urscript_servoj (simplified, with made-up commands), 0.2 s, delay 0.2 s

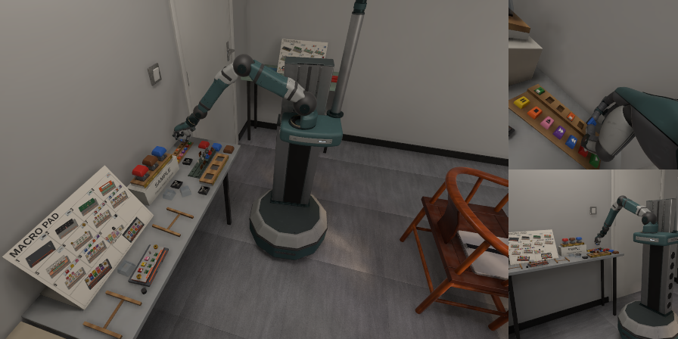R joints 91 55 88 -5 5, 71 -676 807, 5 -9 -99, -7 -99 9, 3, tips 18 34 106, 19 59 108, 7 45 63. Torso joints 617. Base. Camera 1259 -62 1691, -75 -12 -65, -16 99 1
servoj([1.5813, 0.9615, 1.5356, -0.0918, 0.0805])
rq_move(246)
set_thumb([0.018, 0.034, 0.106])
set_index([0.019, 0.059, 0.108])
set_middle([0.007, 0.045, 0.063])
set_torso([0.617])
set_base([0.000, 0.000, 0.0000])

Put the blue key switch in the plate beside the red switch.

servoj([1.5862, 0.7771, 1.8853, -0.2549, 0.0768])
rq_move(255)
set_thumb([0.019, 0.042, 0.102])
set_index([0.020, 0.050, 0.103])
set_base([0.000, 0.000, -0.0003])
